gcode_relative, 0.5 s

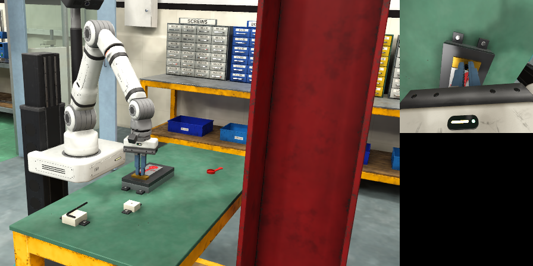R 487 -202 61, -1 0 -100, -95 -31 1, 8. Base. Camera 1186 -1329 573, -38 89 -27, 91 40 5

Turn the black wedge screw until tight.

G91 G1 X-0.3 Y0.5 Z-0.2 A-0.2 B-0.7 C-59.7 S0.3
